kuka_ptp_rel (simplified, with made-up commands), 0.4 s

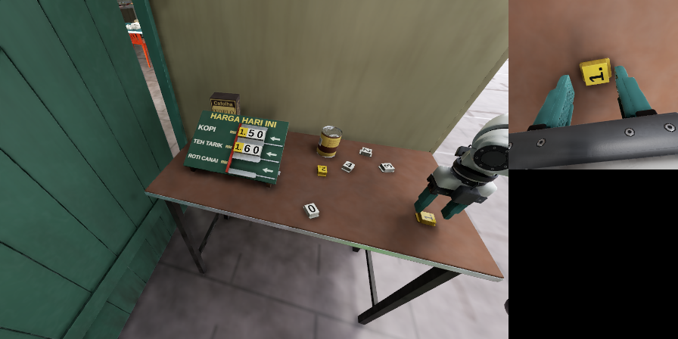R joints 143 90 -105 132 80 -78 -122, 350 -410 45, 0 0 -100, -93 -37 0, 52. Torso joints 303. Base. Head -49 43. Camera 497 133 477, 48 -55 -68, -75 -66 0

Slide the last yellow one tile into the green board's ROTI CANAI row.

PTP_REL {A1 0.10, A2 -0.38, A3 -0.54, A4 -0.28, A5 -0.60, A6 0.19, A7 -0.25}
